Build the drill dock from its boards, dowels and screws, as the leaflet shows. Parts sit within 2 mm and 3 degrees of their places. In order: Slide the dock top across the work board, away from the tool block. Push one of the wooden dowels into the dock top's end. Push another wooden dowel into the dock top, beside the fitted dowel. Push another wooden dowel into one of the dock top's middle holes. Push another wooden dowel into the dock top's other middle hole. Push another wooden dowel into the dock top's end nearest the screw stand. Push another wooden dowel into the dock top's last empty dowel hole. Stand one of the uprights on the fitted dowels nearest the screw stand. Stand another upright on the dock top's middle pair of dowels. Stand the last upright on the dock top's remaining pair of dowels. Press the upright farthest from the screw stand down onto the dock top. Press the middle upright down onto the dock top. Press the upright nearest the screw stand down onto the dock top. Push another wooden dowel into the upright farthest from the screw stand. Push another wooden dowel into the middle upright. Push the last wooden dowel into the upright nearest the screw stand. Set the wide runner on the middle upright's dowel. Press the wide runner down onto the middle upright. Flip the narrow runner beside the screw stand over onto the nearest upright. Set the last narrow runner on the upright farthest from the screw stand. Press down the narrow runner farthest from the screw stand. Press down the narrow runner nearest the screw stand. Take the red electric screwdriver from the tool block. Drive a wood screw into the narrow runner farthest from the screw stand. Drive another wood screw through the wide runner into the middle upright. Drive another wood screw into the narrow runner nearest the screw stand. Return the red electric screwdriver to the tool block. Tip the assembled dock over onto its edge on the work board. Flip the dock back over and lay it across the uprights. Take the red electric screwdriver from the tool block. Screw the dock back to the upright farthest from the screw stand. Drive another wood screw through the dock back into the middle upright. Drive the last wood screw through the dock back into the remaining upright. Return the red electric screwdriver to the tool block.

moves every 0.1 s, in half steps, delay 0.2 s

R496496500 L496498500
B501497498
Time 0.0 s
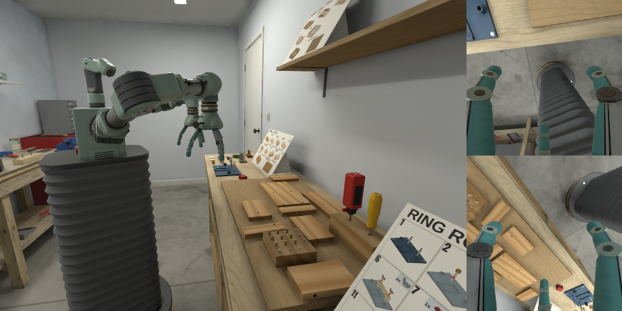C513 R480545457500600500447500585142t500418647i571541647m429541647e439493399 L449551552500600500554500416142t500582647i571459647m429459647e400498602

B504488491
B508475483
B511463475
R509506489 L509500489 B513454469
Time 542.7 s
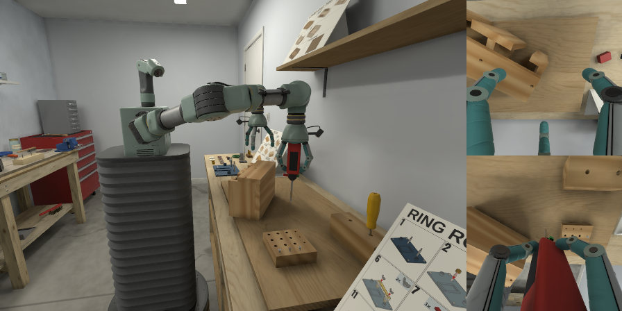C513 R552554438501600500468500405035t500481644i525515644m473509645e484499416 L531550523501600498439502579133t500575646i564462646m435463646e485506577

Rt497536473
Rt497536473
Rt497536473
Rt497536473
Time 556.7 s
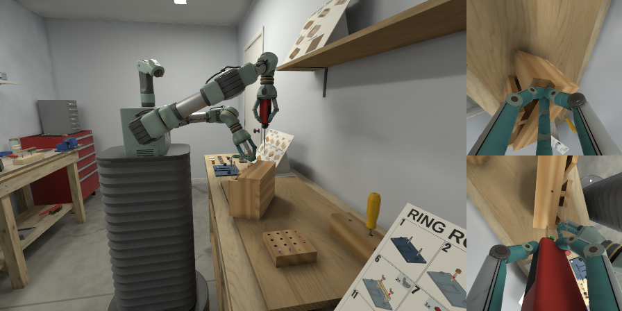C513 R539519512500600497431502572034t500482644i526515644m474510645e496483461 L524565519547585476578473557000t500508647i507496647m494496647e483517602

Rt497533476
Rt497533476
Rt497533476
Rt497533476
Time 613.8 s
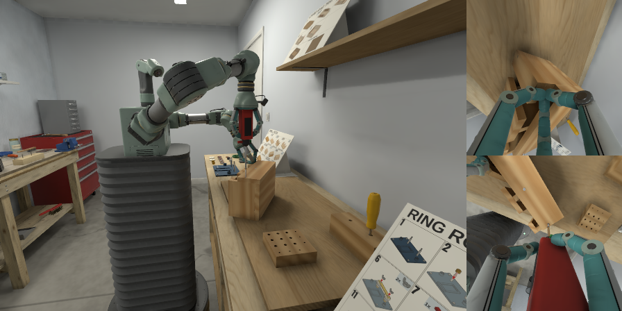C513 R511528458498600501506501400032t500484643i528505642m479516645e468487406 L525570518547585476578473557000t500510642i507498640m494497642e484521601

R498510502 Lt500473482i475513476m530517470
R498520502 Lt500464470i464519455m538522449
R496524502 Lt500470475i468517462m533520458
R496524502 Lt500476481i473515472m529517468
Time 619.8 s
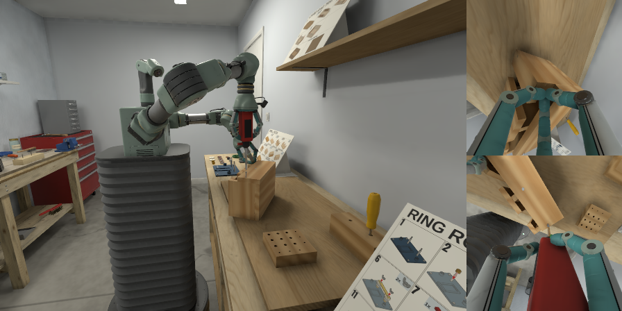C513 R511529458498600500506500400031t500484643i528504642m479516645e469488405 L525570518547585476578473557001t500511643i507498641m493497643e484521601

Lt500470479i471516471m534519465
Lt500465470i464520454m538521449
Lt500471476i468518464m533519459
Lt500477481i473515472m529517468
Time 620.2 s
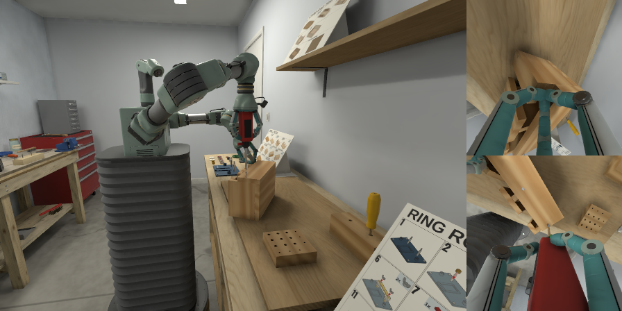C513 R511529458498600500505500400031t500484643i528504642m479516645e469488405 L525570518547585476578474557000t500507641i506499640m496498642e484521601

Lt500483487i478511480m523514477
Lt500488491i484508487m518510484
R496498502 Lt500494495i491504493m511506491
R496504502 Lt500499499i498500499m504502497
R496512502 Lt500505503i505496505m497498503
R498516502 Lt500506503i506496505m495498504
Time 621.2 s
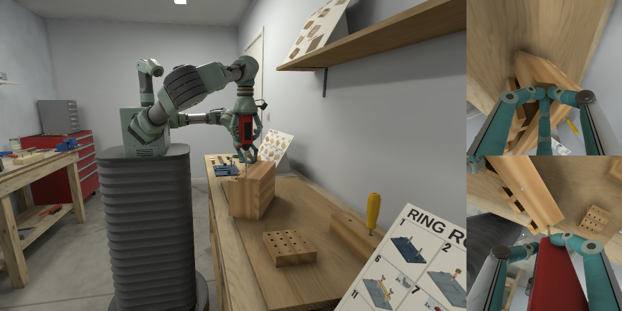C513 R511532458499600500505500400031t500484643i528504642m479516645e469490405 L525570518547585476578473557005t500514644i508498642m492496645e484521601

Lt500472476i468518463m533519458
Lt500477481i473515472m529517468
R500520498 Lt500483487i478511480m523514477
Lt500488492i484508488m517510485
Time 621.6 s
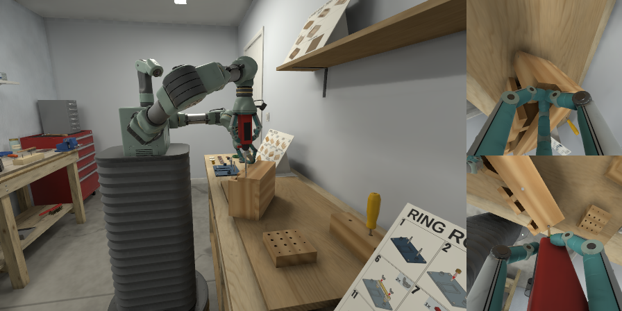C513 R511532458500600500506500400031t500484643i528504642m479516645e469490405 L524570518547585476578473557000t500506641i506499640m496498641e484521601

Lt500494496i490504494m511507492
Lt500499499i497500499m504503497
R500520498 Lt500505502i505496504m496499502
Lt500505503i506496505m495498503
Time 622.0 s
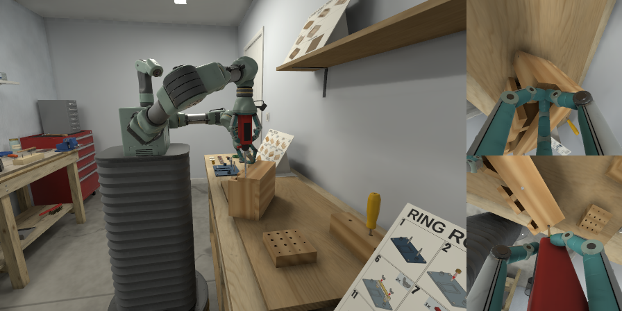C513 R511532458499600499506499400031t500484643i528504642m478516645e469490405 L524570518547585476578473557000t500508641i506499640m495497642e484521601

hold
Lt500487493i487506491m516509488
R500518500 Lt500471479i470516471m534519466
R500518500 Lt500465469i464520453m538522449
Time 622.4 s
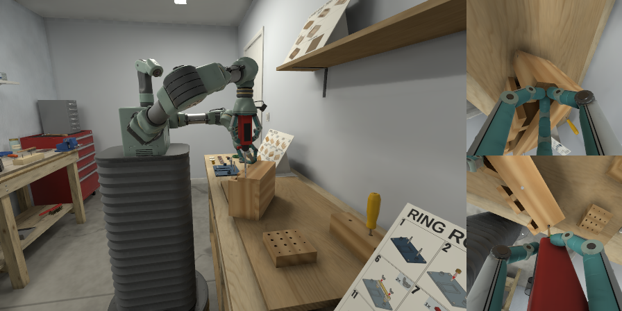C513 R511533458499600499506499400031t500484643i528504642m478516645e469490405 L524570518547585476578473557004t500513644i508498642m491496644e484521601

Lt500471476i468518463m534519459
R500518498 Lt500477482i473515472m528517469
Lt500482487i478512480m523514477
R500518498 Lt500488491i484508487m517511485
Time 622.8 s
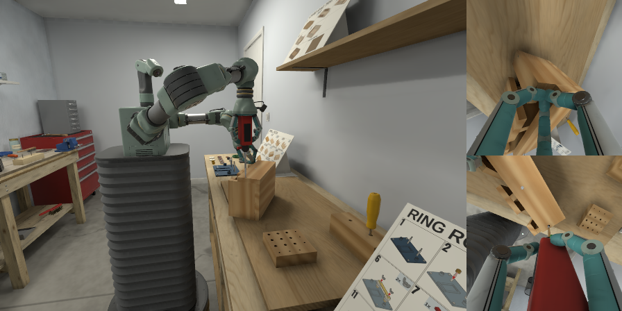C513 R511533458499600499506499400031t500485643i528504642m478516645e469490405 L524570518547585476578473557000t500507641i506499640m496498641e484521601

Lt500493495i491505493m511507491
Lt500499499i498501499m504503498
Lt500505502i505497504m496499503
R500518500 Lt500506502i506496504m495498503
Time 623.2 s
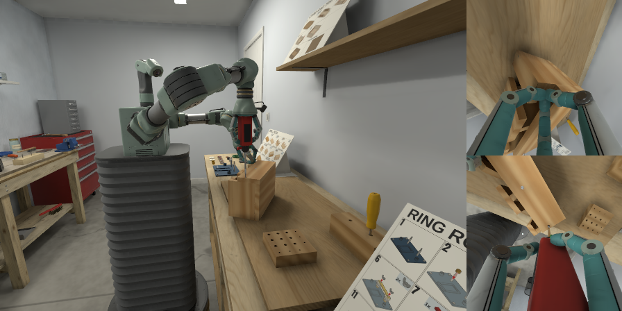C513 R511534458498600499506499400031t500485643i528504642m479517645e469490405 L524570518547585476578473557000t500509641i506499640m495498642e484521601

Lt500504502
Lt500487493i487506491m516509488
Lt500470480i470516471m534519466
R500516498 Lt500465470i464520455m538521450
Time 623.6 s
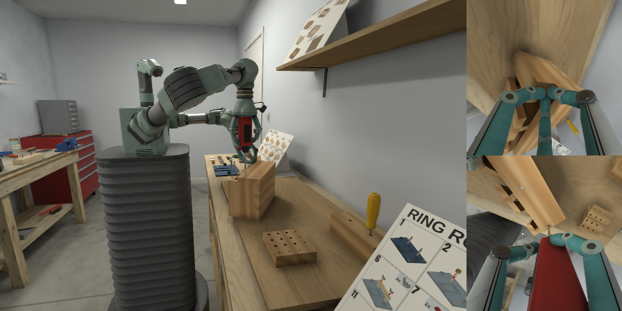C513 R511534458499600499506499400031t500485643i528504642m479517645e470491405 L524570518547585476578473557005t500514644i508498642m491497644e484521601

Lt500471476i468518463m533519459
Lt500477481i473515472m529516468
Lt500482486i478512480m524513477
Lt500488491i485509487m518509485
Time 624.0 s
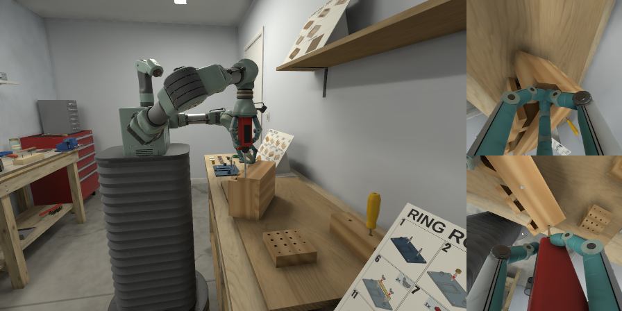C513 R511534458498600499506499400031t500484643i528504642m479517645e470491405 L524570518547585476578473557000t500507641i505499640m496499641e484521601

Lt500493495i491505493m511506491
Lt500499499i498501499m504502498
R500514500 Lt500505502i505497504m496498503
Lt500505503i506496505m495497504
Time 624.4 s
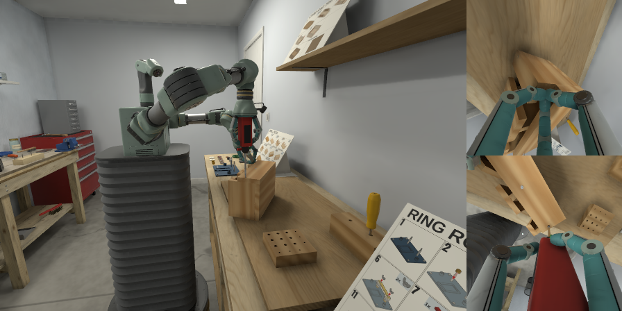C513 R511534458498600499506500400031t500484643i528504642m479517645e469491405 L524570518547585476578473557000t500509641i506499640m495499642e484521601

R500514500
Lt500487493i487507491m516509488
R500514500 Lt500470479i470516471m534519465
Lt500465469i464520453m538521448
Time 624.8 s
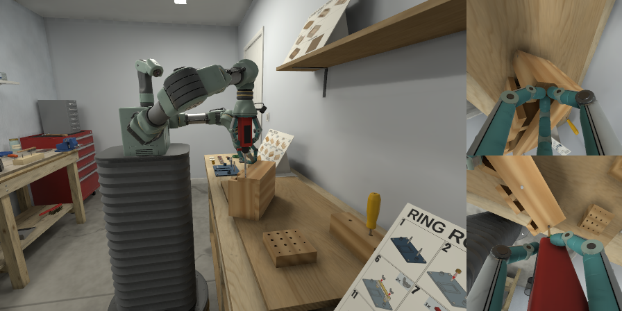C513 R511535458498600499506500400031t500485643i528504642m479517645e469491405 L524570518547585476578473557005t500514644i508498642m491496645e484521601

R500516500 Lt500471476i468517463m533519459
Lt500477482i473514472m528517469
Lt500482487i478511480m523514477
Lt500488491i484507487m517511485
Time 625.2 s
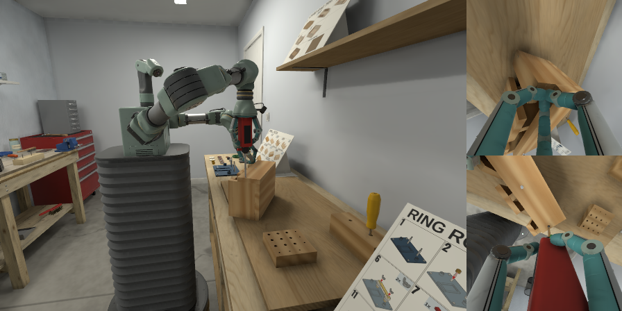C513 R511535458498600499506499400031t500485643i528504642m479517645e470491405 L524570518547585476578473557000t500507641i506500640m496498641e484521601

R500516498 Lt500493495i490503493m510507491
Lt500499499i497500499m503503497
R500516498 Lt500505502i505496504m496499502
R500516500 Lt500506503i506495505m495498504
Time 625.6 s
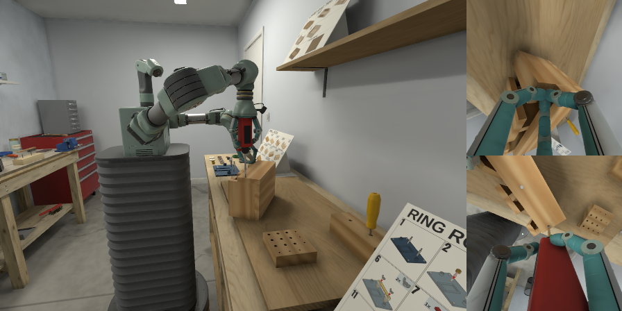C513 R511535458498600499507499400031t500485643i528504642m479517645e470491405 L524570518547585476578473557000t500509641i506499640m495498641e484521601

R500518500 Lt500504502
Lt500487493i487506491m516509488
Lt500470480i470516471m534519465
Lt500465470i464520454m538521449
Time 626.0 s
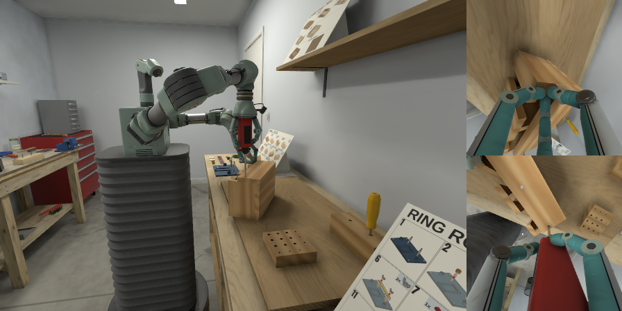C513 R511535458499600499507499400031t500485643i528504642m479517645e470491404 L524570518547585476578473557005t500514643i508498642m491497645e484521601

R500518498 Lt500472476i468517463m534519459
Lt500477481i473515472m529517468
R500518498 Lt500483487i479512480m524514477
Lt500488491i484508487m518510484
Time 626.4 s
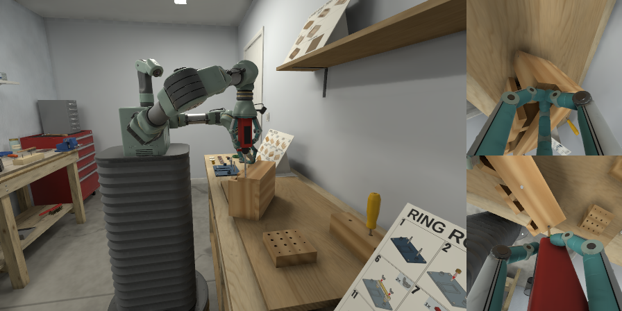C513 R511535458499600499507499400031t500485643i528504642m479517645e470491405 L524570518547585476578473557000t500507640i505499640m496498641e484521601

Lt500494495i491505493m511506491
R500520498 Lt500500499i498501499m504502497
Lt500505503i505497504m497498503
Lt500505503i506496505m496497504
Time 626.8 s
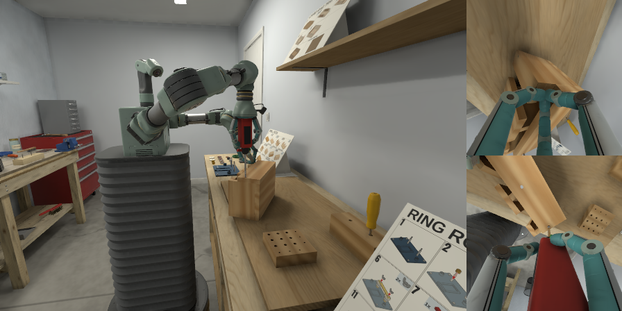C513 R511535458499600499507499400031t500485643i528504642m479517645e470492404 L524570518547585476578473557000t500509641i506498640m495498642e484521601

hold
R502520498 Lt500487493i487507491m516509488
Lt500471480i470516471m534519465
R500520500 Lt500465470i464520453m538522448
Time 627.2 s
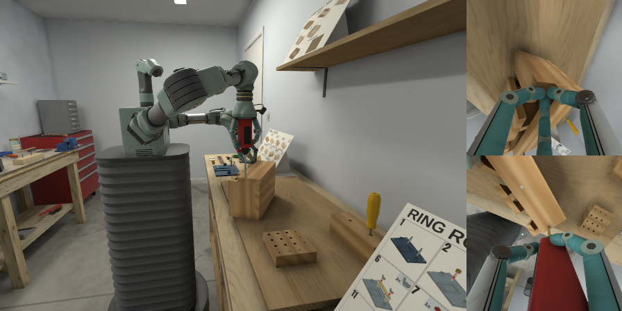C513 R511536458499600499507499400031t500485643i528503642m479517645e470492404 L524570518547585476578473557004t500513643i508498642m492496645e484521601

R500520500 Lt500472476i468518462m533520458
R500520498 Lt500477482i473515472m529517468
R500520498 Lt500483487i478511480m524514477
R500520498 Lt500488492i484508487m518510484
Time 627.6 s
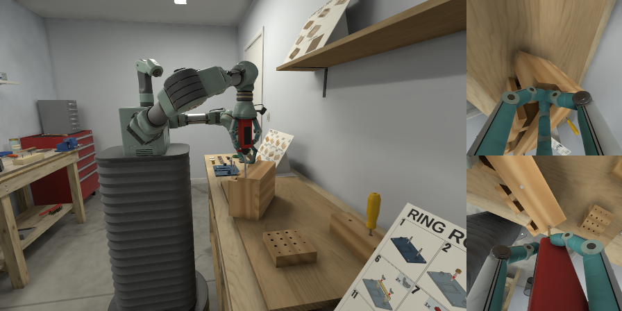C513 R511536458499600499507499400031t500485643i528504642m479517645e470492404 L524570518547585476578473557000t500507640i506499640m496498641e484521601

R500522498 Lt500494496i490504493m511507491
Lt500500499i497501499m504503497
Lt500506503i505497504m497499503
Lt500506503i506496504m496498503
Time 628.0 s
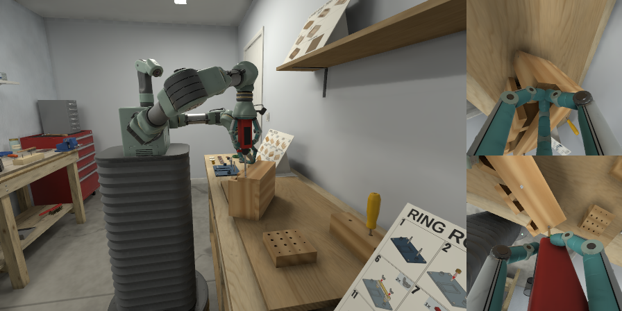C513 R511536458499600499507499400031t500485643i528504642m479517645e470492404 L524570518547585476578473557000t500508641i506498640m495497642e484521601

R502522498
Lt500487493i487506491m516509488
R500522498 Lt500470479i470516471m533519465
R500522498 Lt500465470i464520454m538521449
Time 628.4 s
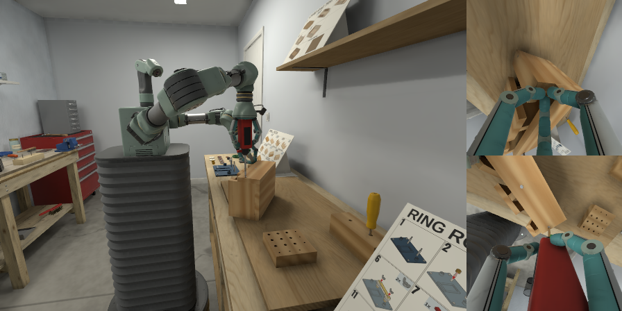C513 R511536458499600499507499400031t500485643i528504642m479517645e470492404 L524570518547585476578473557004t500514644i508497642m492496645e484521601

Lt500472476i468517463m534519458
R500522498 Lt500477482i473515472m529517468
Lt500483487i478512480m524513477
R500524498 Lt500488491i484509487m518510484
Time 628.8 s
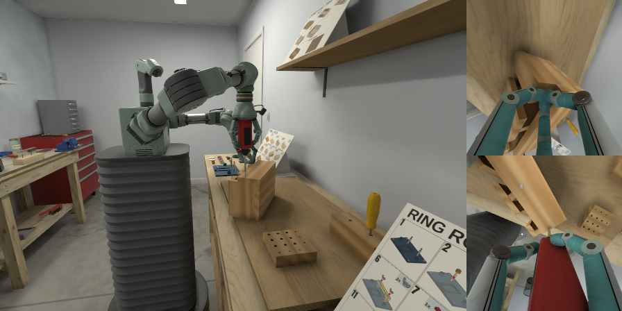C513 R511536458499600499507499400031t500485643i528504642m479517645e470492404 L524570518547585476578473557000t500507640i505499640m496498641e484521601

Lt500494495i491505493m511506491
Lt500500499i498501499m504502497
Lt500505503i505497504m497498503
Lt500506503i506496505m496497504
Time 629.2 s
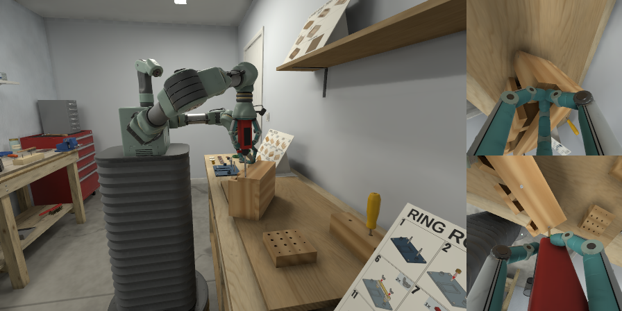C513 R511537458499600499507499400031t500485643i528504642m479517645e470492404 L524570518547585476578473557000t500509641i506499640m495498642e484521601

Lt500504502
Lt500487493i487507491m516509488
Lt500470480i470516471m534520465
Lt500465470i464520453m538522448
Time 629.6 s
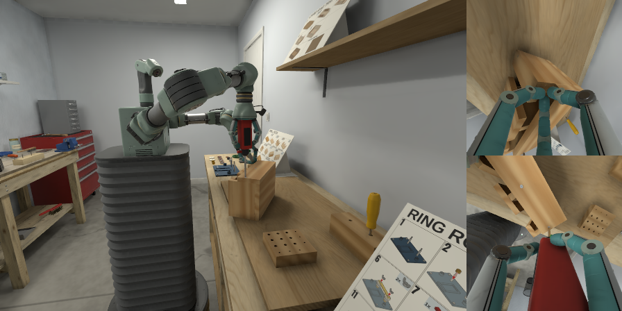C513 R510537458499600499507499400031t500485643i528503642m479517645e470492404 L524570518547585476578473557005t500514643i508498642m492496645e484521601

Lt500472477i468517463m533519459
Lt500478482i473515472m528517468
Lt500484487i478511480m523514477
Lt500489492i484507487m516510485
Lt500494496i491504494m510507492
Lt500501500i498500500m503503498
Lt500506503i505496504m495499503
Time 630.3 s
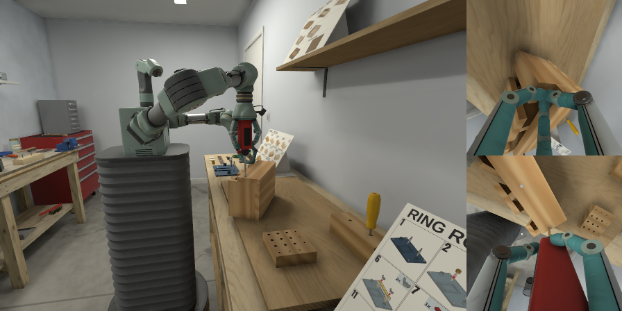C513 R510537458499600499508499400031t500485643i528503642m479517645e470492404 L524570518547585476578473557000t500507640i506499640m496497642e484521601

Li506496504m495498503
Li505496504
Lt500487493i487506491m516509488
Lt500471480i470516471m534519465
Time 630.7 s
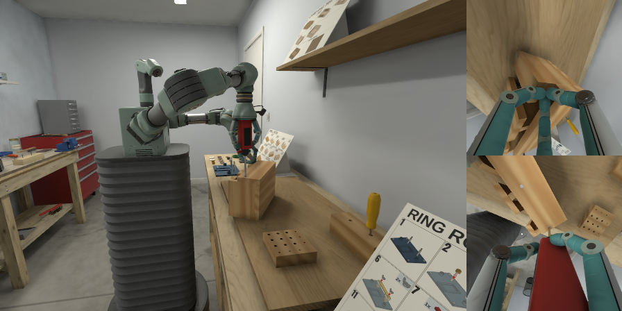C513 R510537458499600499508499400031t500485643i528503642m479518645e470492404 L524570518547585476578473557004t500513643i508498642m492497644e484521601

Lt500465470i463520454m538521449
Lt500472476i468517463m533519459
Lt500477482i472515472m528517469
Lt500483487i477511480m523514477
